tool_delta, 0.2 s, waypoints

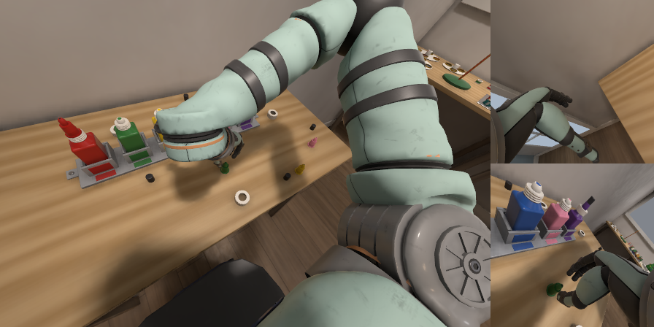R 10 346 239, 0 100 0, 61 0 79, 31, tips 12 18 104, 18 61 105, 3 61 105. L -487 122 -44, 0 100 0, 77 0 -64, 81, tips 13 10 103, 18 -89 104, 3 -90 105. Base. Camera 406, 14 83 55, 99 -17 0

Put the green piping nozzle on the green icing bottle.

R500501507499500499500t500501500i500500500m500500500 L500500500 B500500500
